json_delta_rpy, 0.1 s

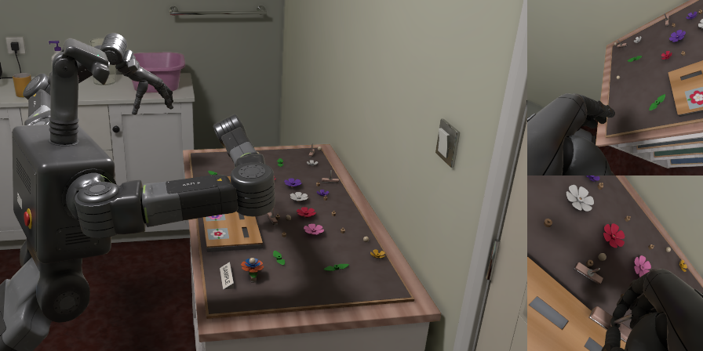R 505 -91 99, -26 -6 -96, 91 -34 -22, 3, tips 18 34 106, 18 58 108, 6 45 62, -10 43 56, -22 42 51. L 401 339 263, 0 0 -100, -100 0 0, 96, tips 15 12 123, 21 -106 124, 4 -106 125, -13 -107 122, -28 -104 102. Base. Camera -267 -1352 893, 49 76 -43, 85 -53 2

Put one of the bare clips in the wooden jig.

{"right": {"position": {"x": 0.3, "y": 13.0, "z": -10.2}, "rotation": {"roll": -0.2, "pitch": 0.7, "yaw": -0.6}, "grip": 0.00}}
